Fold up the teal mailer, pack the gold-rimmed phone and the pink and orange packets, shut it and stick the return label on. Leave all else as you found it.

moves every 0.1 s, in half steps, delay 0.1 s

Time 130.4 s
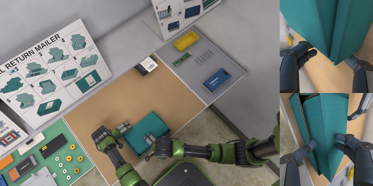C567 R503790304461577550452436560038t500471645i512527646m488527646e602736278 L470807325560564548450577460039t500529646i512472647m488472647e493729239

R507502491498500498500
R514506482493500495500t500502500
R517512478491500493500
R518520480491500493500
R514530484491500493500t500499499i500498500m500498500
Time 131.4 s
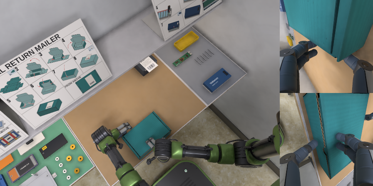C567 R506799299466583544449445565038t500473645i512528647m488528647e602736278 L470806325560564548450577460035t500526646i512474647m488474647e493729239

R507468507507498505500i500500499m500500499 L467442508t500496500i500505500m500505500
R511432519516500512500t500502500i500498499m500498499 L476410501t500496499i500503499m500503499
R514416547518500516500t500506498i500492499m500493499 L489386491t500489496i500508497m500509497
R520426576518500516500t500502499i500497500m500497500 L500384482498500502500t500499500i500502500m500501500
R524450608518500514500t500502500i500499500m500499500 L517414459493500509500t500502501i500500501
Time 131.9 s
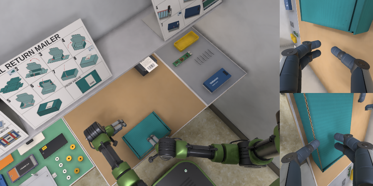C567 R508790304461578549452437561027t500478645i512523646m488523646e606736278 L464791326560564548450576460017t500516644i512482645m488483645e492729239

R524470624516500512500t500510497i500494498m500494498 L534454437488502514500t500505502
R525484634516500512500t500499501i500499501m500499501 L550486421484502518500
R525490634516498512500t500505498i500495499m500495499 L552500419484502518500m500499500
R526494636516498512500t500494502i500502501m500501501 L539502441488500514500
R525496634515500510500 L520502467
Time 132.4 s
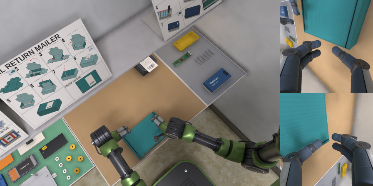C567 R512784331453568556457427553019t500483644i512519646m488519646e610736275 L471783312552575541441566454023t500521646i512480646m488481647e501734228

R524496636515500510500i500502501m500502501
R524498638515500510500
R524498638516500512500
R526496636516500512500
R525496634516500512500
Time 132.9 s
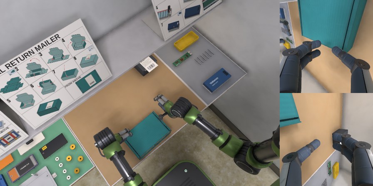C567 R517783361447558562463418545026t500478646i512521647m488521647e605736275 L473784310550577540440564452023t500521646i512480646m488480647e504735225

R526496636515500510500
R526498636515500510500
R524496636513500510500
R524496636513500510500
R523496628513500510500
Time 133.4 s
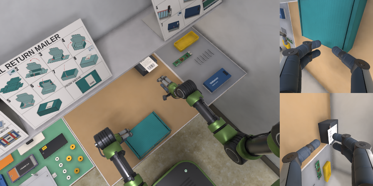C567 R522783390443547567470412536026t500478646i512521647m488521647e597736284 L473784310550577540440564452023t500521646i512480646m488480647e504735225

R518496590
R512496545506500503500
R506496511502500502500
hold
hold
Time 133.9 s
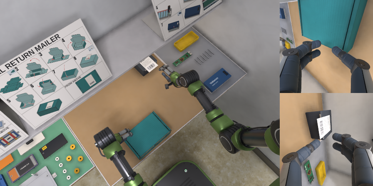C567 R525782405440541569474409531026t500478646i512521647m488521647e592735294 L473784310550577540440564452023t500521646i512480646m488480647e504735225

R500500498
hold
L502500500
L502502500
hold
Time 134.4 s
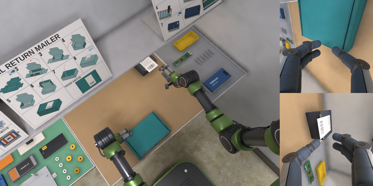C567 R525782405441541569474409531026t500478646i512521647m488521647e592735294 L473784310550577540440564452023t500521646i512480646m488480647e504735225

hold
hold
R487524512511500511500t500504500i500496500m500496500 L500498498
R475548525523500519500t500507498i500495499m500495499
R466568535532500528500t500503500i500497500m500497500
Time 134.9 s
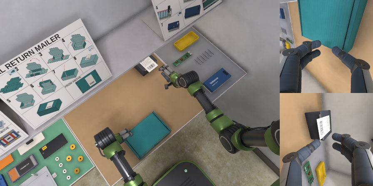C567 R523784406439537571476407528022t500480646i512519647m488519647e592735295 L473784310550577540440564452023t500521646i512480646m488480647e504735225

R464568537536500530500t500507498i500495499m500495499
R464560537532500526500t500500501i500498500m500499500
R465548539527500521500t500506498i500494499m500495499
R467530539518502516500t500498501i500500501m500501501
R472516536511502509500
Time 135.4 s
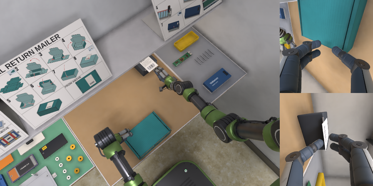C567 R515796414435508575495400506011t500486644i512514646m488514646e587731305 L473784310550577540440564452023t500521646i512480646m488480647e504735225

R483506524
Rm500501500
R498498502i500501500
R500498498500500500500t500504500i500495500m500495500
Rt500505500i500494500
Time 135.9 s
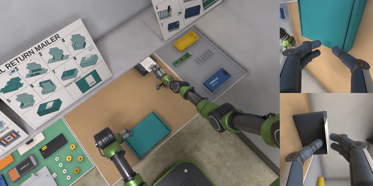C567 R512798418435504576497400503015t500483645i512515647m488516647e581727315 L473784310550577540440564452023t500521646i512480646m488480647e504735225

R500498500t500505500i500494500m500495500
Rt500505500i500494500m500494500
Rt500505500i500494500m500495500
Rt500505500m500494500
Rt500501500i500498499m500499500
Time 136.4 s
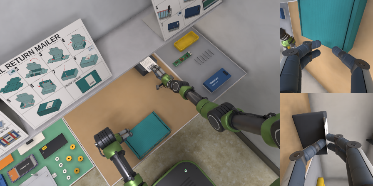C567 R512798419435504576498400503000t500491646i512507648m488508647e581726315 L473784310550577540440564452023t500521646i512480646m488480647e504735225

R500498498t500507496i500493496m500494497
Rt500516491i500485492m500487493
Rt500523485i500479488m500481489
R500498498i500480489
R500498498t500521487
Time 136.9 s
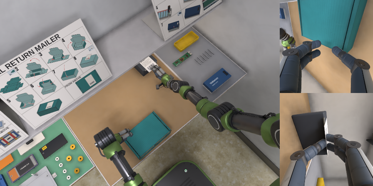C567 R512798419435504576498400503000t500494644i512506646m488506646e580726316 L473784310550577540440564452023t500521646i512480646m488480647e504735225

R501498496i500480490
R510496487
R519494477
R528494466
R535488459
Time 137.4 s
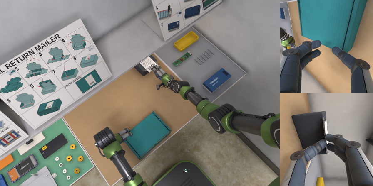C567 R513798417435504576497400503000t500495643i512506647m488506646e582727314 L473784310550577540440564452023t500521646i512480646m488480647e504735225

R538474453500500500500t500519490i500478488m500480490
R543462446498500498500
R546452436498500496500t500516492i500477487m500479489
R543450426496500497500
R524456406496500497500
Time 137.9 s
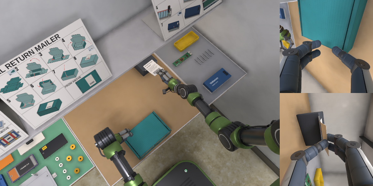C567 R521793408435506576496400505000t500496642i512507647m488507647e591734297 L473784310550577540440564452023t500521646i512480646m488480647e504735225

R502464391493502495500
R484474377493502493500
R476478374493502493500
R473480372493500495500
R471480373493500495500m500478488
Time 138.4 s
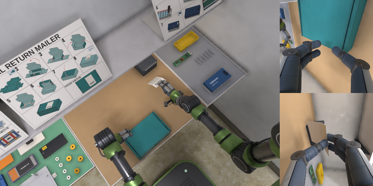C567 R521785382437514576491401511000t500496642i512506647m488507647e602736276 L473784310550577540440564452023t500521646i512480646m488480647e504735225

R473480372491500493500
R474480374491500493500
R474480374491500493500
R474482374491500495500
R471482373491502493500t500516492i500476486
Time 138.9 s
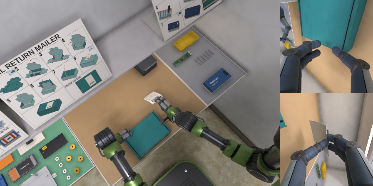C567 R515781355438522576486403517000t500496642i512506647m488507647e615735267 L473784310550577540440564452023t500521646i512480646m488480647e504735225

R471482373491502493500
R471480373491500493500
R471480373491500493500
R471482373491500493500
R474484378491500493500
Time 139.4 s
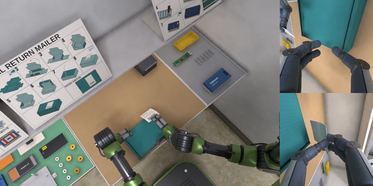C567 R510778331441530575482404523000t500496643i512506647m488507647e623734273 L473784310550577540440564452023t500521646i512480646m488480647e504735225

R481488414
hold
R496498486
Rt500515493m500477487
hold
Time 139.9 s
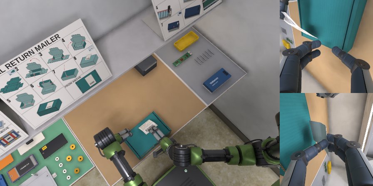C567 R506776315442534574479406527000t500496643i512506647m488507647e621734278 L473784310550577540440564452023t500521646i512480646m488480647e504735225

R502504498 L506500503
R503522496500498500500 L529504520
R507542493498496498500 L554508541
R511550489493496495500 L572512559500498502500
R514546486487498490500 L579512564
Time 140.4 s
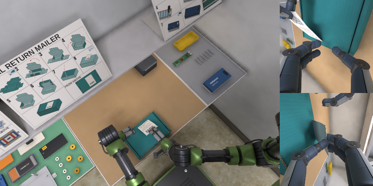C567 R507779315441535573478406527000t500496643i512506647m488506647e621734278 L476785313550577540440564452023t500521646i512480646m488480647e504734226

R514540486480498484500 L579512566
R512536486475500481500 L579514562502498500500
R511534489471500476500 L570518557
R507532489471500476500 L559524547
R505522491477500481500 L538530529
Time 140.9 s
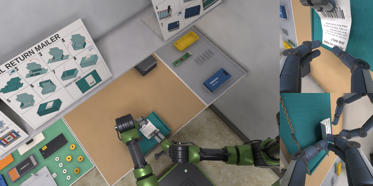C567 R509788312445551567468414539000t500496643i512506647m488506647e620734277 L493788327549577541440564451023t500521646i512480646m488480647e506733232

Rt500511495i500481489m500483490 L520534512
R501500496t500504498i500493497m500494497 L511526494
R500494498t500499500i500501500m500501500 L516514482
R500492498t500498500i500502500m500502500 L521510473
R500490498t500497500i500503500m500503500 L524508471t500506502
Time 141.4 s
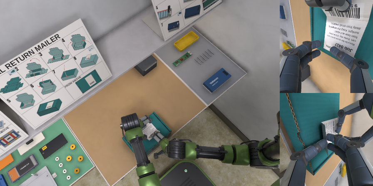C567 R510792311450562561461421548000t500494643i512507648m488507647e616735277 L498793330549577541441564452019t500516644i512480646m488480647e507733233

R500492500t500497500i500504500m500505500 L522508469t500507502
R500492498t500491500i500508499m500508500 L520508471t500509502
R503494494t500490501m500506500 L514510480t500510503
R508496487t500490501 L507512491t500511503
R514498482t500493501 L500512498t500513504
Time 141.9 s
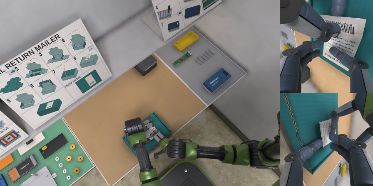C567 R510790311450562561461421547016t500482645i512515646m488515647e616735277 L502794325549577542440564452018t500515643i512480646m488480647e509734228

R516498480 L498514500t500514504
R519498477 L498514502t500516504
R521498475t500503499 Lt500518505
R521498477t500505499 Lt500520505
R514500484t500506500 Lt500521505
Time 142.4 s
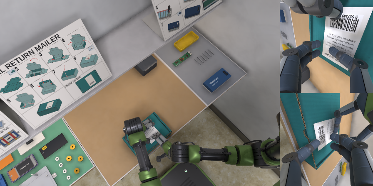C567 R513790307450561561461421547021t500478646i512516646m488516647e620734277 L502794326549577541440564452016t500514643i512480646m488480647e509734229

R509502491 Lt500522505
Lt500523506
Lt500524506
Lt500526506
Lt500526505
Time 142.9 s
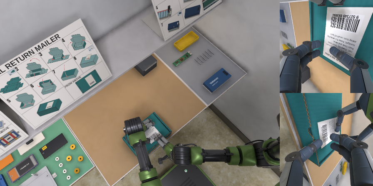C567 R515790305450561561461421547016t500483646i512516646m488516647e621734278 L502794326549577541440564452018t500516644i512480646m488480647e509734229

Lt500527505
Lt500528505
R496500502 Lt500529505
Lt500530505
Lt500531505
R496502502 Lt500532505
Lt500532504
Lt500533504
hold
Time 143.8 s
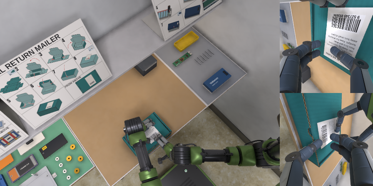C567 R514790305450561561461421547016t500483646i512516646m488516647e621734278 L502793326549576542440564452020t500517645i512480646m488480647e509734229

R505506493505500505500t500506500i500495500m500495500 Lt500533504
R516518480516500512500 Lt500534503
R526532468525502519500t500506500i500495500m500495500
R529540462529502524500t500506500i500495500m500495500 Lt500535503
R524550471525502521500t500506500i500495500m500495500 L501518494t500535503
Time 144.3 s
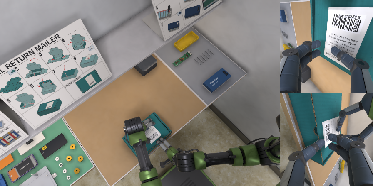C567 R517792303447554566466416542006t500489646i512512647m488511647e624733280 L502793326549576542440565452020t500518645i512480646m488480647e509734229

R510560485516500514500i500495500m500495500 L505512491
R498558502i500495500m500495500 L510510483498502498500
R488544514t500507497i500495498m500495498 L518512469t500533503
R486526514t500514493i500490495m500489495 L525516458496502499500
Rt500517491i500488494m500487494 L532518450t500529502
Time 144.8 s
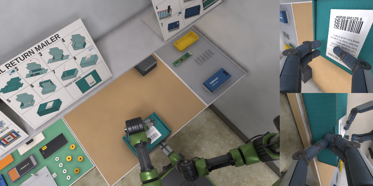C567 R518804301443540572475408531000t500496645i512505646m488505646e624733284 L503792325549576542440565453027t500524646i512480646m488480647e509735227

Rt500514492m500488494 L534520449t500528502
Rt500508496i500494498m500493497 L534520451t500526502
R500500502t500502499i500499500m500498499 L534520453t500524502
Rt500499500i500501500m500501500 L534522453t500523502
L534520453t500522502
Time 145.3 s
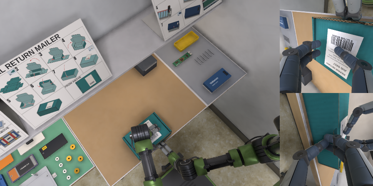C567 R518805301443540571475409532000t500497644i512504645m488503646e623734283 L509792318549577542439564453029t500526646i512480646m488480647e512736219

L534520453t500521503
L529508460t500520503
L521482473t500519503
R509500491t500498500i500503501m500503501 L497462476t500529500i500490500m500490500
R522500471t500486502i500514502m500514502 L468448474t500531497i500485500m500485500
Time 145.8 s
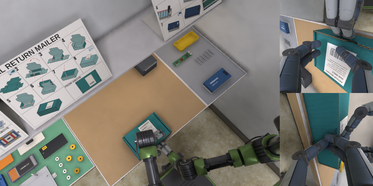C567 R518805301443541571475409532000t500496644i512504645m488504646e623734283 L515790310549577541440564452036t500534648i512480646m488480647e514736212

R539498459t500475501i500526501m500522501 L436448460t500522495i500487500
R553494457t500472500i500527500m500527500 L412454443t500494498m500493500
R565482475 L397462433t500481500
R577466504i500509500 L390466428t500480501
R585452531t500497500 L388468428t500488500
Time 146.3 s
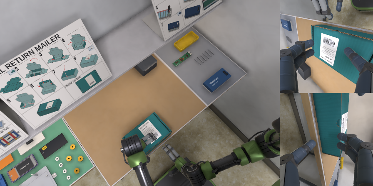C567 R526804295443541571475409532046t500468645i512531647m488530647e628732288 L501781302550577541440564452064t500548645i512466647m488466647e515736208

R587446549 L390468428
R586444555 L390468428
R584442558 L388468428t500499500
R584442558 L407474439
R584442556 L443484461
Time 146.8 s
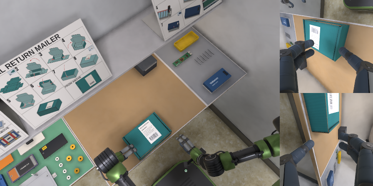C567 R544793304443541571474409532053t500465645i512534647m488535647e648722292 L477774287550576541441565452053t500536646i512466647m488466647e515736209

R568452546
R542470527
R517486510
hold
L498500500
